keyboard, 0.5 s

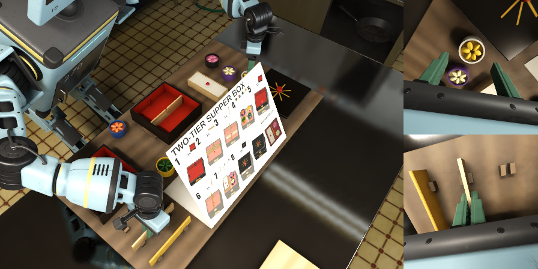R -153 963 353, -11 98 -14, -78 0 63, 4. L 181 892 967, 1 100 1, -15 1 -99, 74. Base. Camera 1000, 0 81 58, 100 0 0

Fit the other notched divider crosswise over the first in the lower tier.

R> r19 w1 x4
